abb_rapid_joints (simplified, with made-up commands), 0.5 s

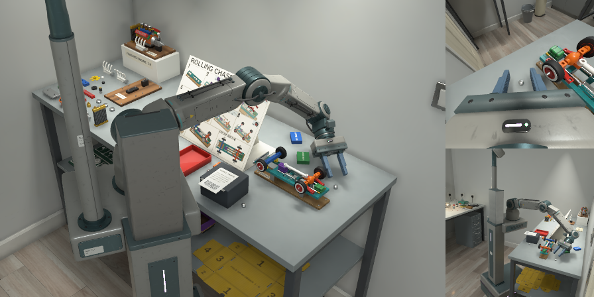R joints 78 77 4 52 121 -82 132, 28 -646 62, -84 4 -54, 4 100 0, 43. Torso joints 579. Base. Camera -1190 162 1134, 78 -26 -57, -32 -95 0
MoveAbsJ [78.5,77.2,4.2,52.3,121.1,-82.0,132.1], v10, fine, tool0;
g_MoveTo 43.4;
Set_torso [578.8];
Set_base [0.0,0.0,0.0];

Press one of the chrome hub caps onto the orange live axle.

MoveAbsJ [78.2,82.2,4.1,48.0,121.0,-81.6,132.6], v80, fine, tool0;
